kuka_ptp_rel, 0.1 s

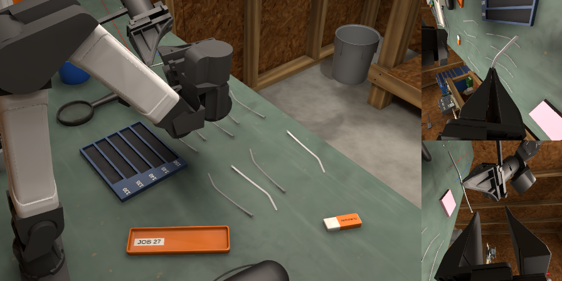R joints 9 11 135 -51 15 77, 363 -75 980, 11 99 -2, -13 4 99, 41. L joints 24 7 115 19 49 42, 353 22 924, 17 -79 -59, 4 60 -80, 3. Camera 168 -777 1402, 28 70 -66, 92 -40 -3

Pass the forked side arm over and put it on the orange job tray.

R: PTP_REL {A1 0.03, A2 0.16, A3 -0.11, A4 0.78, A5 0.30, A6 0.77}
R: GRIP(40.2)
L: PTP_REL {A1 -0.48, A2 -0.84, A3 3.26, A4 -6.15, A5 -2.76, A6 3.74}
L: GRIP(0.0)
